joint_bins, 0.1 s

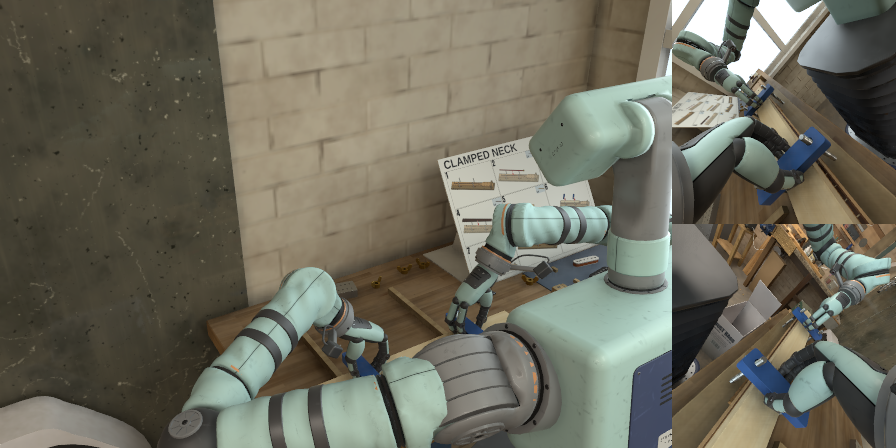R joints 64 49 -53 127 103 -79 16, 353 -28 94, 2 -1 -100, 0 100 -1, 22, tips 14 21 104, 17 55 105, 3 55 105. L joints 40 74 -30 130 124 -80 -13, 351 188 93, 1 1 -100, 1 100 1, 21, tips 12 -20 105, 17 -53 105, 3 -54 105. Torso joints 238. Base. Camera -347 608 775, 79 -42 -45, -49 -87 -4

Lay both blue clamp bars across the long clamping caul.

128 128 128 128 128 128 128 23 128 127 128 128 129 128 128 128 128 128 128 128 128 128 128 128 24 128 129 128 128 128 128 128 128 128 128 128 128 128
